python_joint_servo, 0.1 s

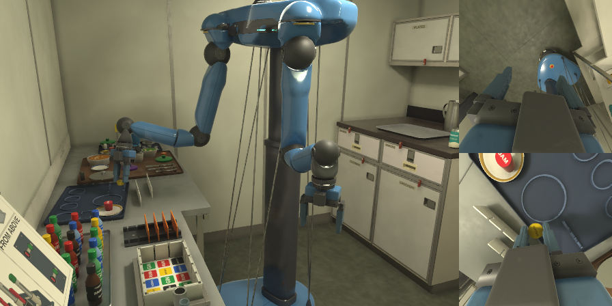R joints 25 8 100 15 -98 -54, 502 -351 958, 26 16 -95, 53 -85 0, 31. L joints 55 -8 121 0 -113 -35, 246 453 960, 0 0 -100, 34 -94 0, 94. Torso joints 795. Base. Camera 1083 988 1445, -64 -72 -26, -75 67 -1
right.servo_j([0.437, 0.146, 1.747, 0.259, -1.714, -0.941])
right.gripper.move(0.031)
left.servo_j([0.960, -0.148, 2.117, 0.000, -1.971, -0.610])
left.gripper.move(0.094)
torso.move(0.795)
base.move(0.000, 0.000, 0.000)

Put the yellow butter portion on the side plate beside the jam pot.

right.servo_j([0.306, 0.224, 1.657, 0.264, -1.694, -0.925])
right.gripper.move(0.029)
